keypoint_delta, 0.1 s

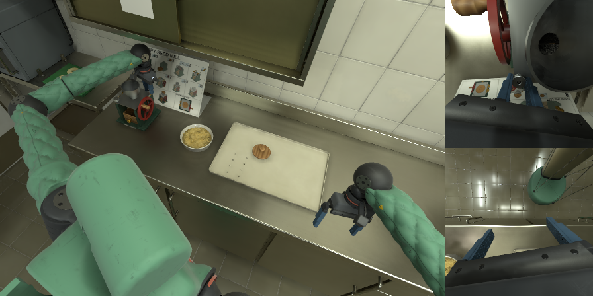R 385 729 277, -15 96 -25, -98 -11 16, 110. L -341 838 1028, 0 100 0, -78 0 62, 25. Base. Camera 999, 4 79 62, 100 -5 0

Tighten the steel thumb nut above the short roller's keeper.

R500500500500500499500500499 L500499500519500483480500515 B500500500
